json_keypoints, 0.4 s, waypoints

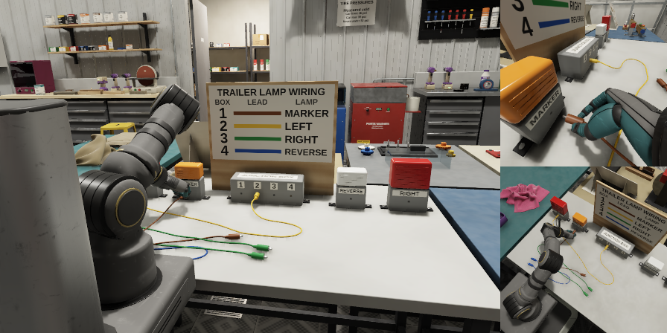R 583 97 41, 64 16 -75, 1 -98 -21, 3, tips 13 29 104, 13 52 105, 6 38 53. Base. Camera -447 -358 463, 94 20 -29, 21 -98 -3
{"arm": {"points": [506.0, 77.1, 131.3, 582.6, 107.7, 43.4, 582.7, 85.5, 38.7], "thumb": [13.5, 29.4, 104.4], "index": [13.3, 51.8, 105.4], "middle": [5.9, 37.5, 52.6]}, "base": [0.0, 0.0, 0.000]}

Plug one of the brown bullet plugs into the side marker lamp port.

{"arm": {"points": [509.1, 75.7, 128.0, 585.8, 105.7, 40.2, 586.0, 86.1, 35.9], "thumb": [13.4, 33.2, 103.5], "index": [13.3, 47.6, 104.4], "middle": [4.9, 37.5, 54.6]}, "base": [0.1, 0.0, 0.000]}
